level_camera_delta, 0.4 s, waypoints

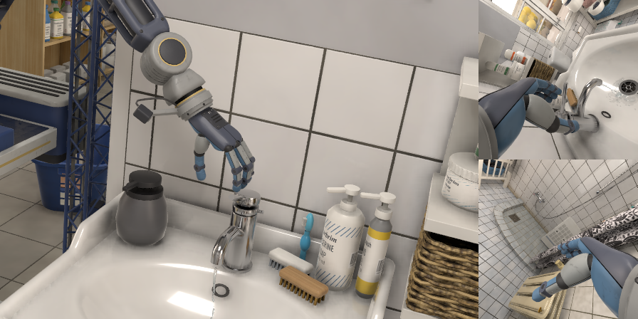R -700 321 876, 0 100 0, -32 0 -95, 81, tips 13 -10 103, 18 89 104, 3 90 105, -11 90 102. L 25 438 1015, 15 99 6, -85 10 52, 59, tips 13 -3 104, 18 -75 105, 3 -75 105, -10 -76 102. Camera 1487, 5 37 93, 99 -13 0

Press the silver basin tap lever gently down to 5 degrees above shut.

R500500500 L484451521497497495501t500500500i499500500m500500500r500500500
